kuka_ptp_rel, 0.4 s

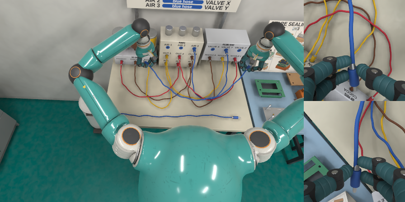R joints 106 84 -57 99 103 -107 -13, 488 -323 211, 4 -2 -100, 56 83 1, 6, tips 0 -10 143, 12 12 146, -12 14 146. L joints 109 69 -52 102 104 -102 6, 492 176 216, 8 -12 -99, -54 83 -15, 6, tips 0 11 143, 12 -12 145, -12 -13 146. Torso joints 415. Base. Camera -153 159 951, 51 -1 -86, 2 -100 2

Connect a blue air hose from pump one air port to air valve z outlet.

R: PTP_REL {A1 0.10, A2 -5.93, A3 -0.32, A4 -11.19, A5 -5.20, A6 -0.38, A7 -22.21}
R: GRIP(0.0)
L: PTP_REL {A1 1.78, A2 -11.11, A3 -1.35, A4 -13.01, A5 -4.75, A6 0.72, A7 -18.12}
L: GRIP(0.0)
